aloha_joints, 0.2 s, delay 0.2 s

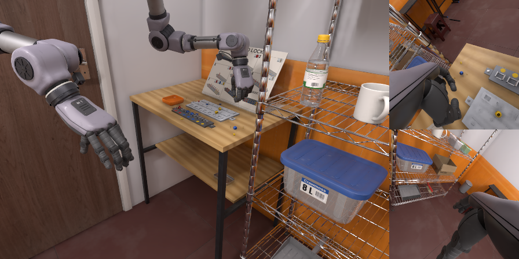R joints -58 0 137 0 -42 0, 167 -271 969, 0 0 -100, 100 0 0, 96, tips 15 -12 123, 26 105 124, 5 106 125, -16 106 122, -40 102 103. L joints -10 22 106 35 -83 -48, 335 354 904, -21 26 -94, -56 76 34, 6, tips 15 -31 109, 22 -61 110, 5 -44 73, -11 -40 65, -27 -38 58. Torso joints 638. Base. Camera 524 -649 1273, -31 83 -45, 94 34 -1
[-0.182, 0.382, 1.850, 0.605, -1.449, -0.831, 0.06, 0.015, -0.031, 0.109, 0.022, -0.061, 0.110, 0.005, -0.044, 0.073, -0.011, -0.040, 0.065, -0.027, -0.038, 0.058, -1.010, 0.000, 2.393, 0.000, -0.737, 0.001, 1.00, 0.015, -0.012, 0.123, 0.026, 0.105, 0.124, 0.005, 0.106, 0.125, -0.016, 0.106, 0.122, -0.040, 0.102, 0.103, 0.638, 0.000, 0.000, 0.000]

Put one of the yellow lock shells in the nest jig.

[-0.183, 0.511, 1.775, 0.900, -1.521, -1.288, 0.11, 0.015, -0.029, 0.109, 0.022, -0.064, 0.110, 0.005, -0.044, 0.074, -0.011, -0.040, 0.066, -0.027, -0.038, 0.059, -1.010, 0.001, 2.393, -0.001, -0.737, 0.002, 1.00, 0.015, -0.012, 0.123, 0.026, 0.105, 0.124, 0.005, 0.106, 0.125, -0.016, 0.106, 0.122, -0.040, 0.102, 0.103, 0.638, 0.000, 0.000, 0.000]
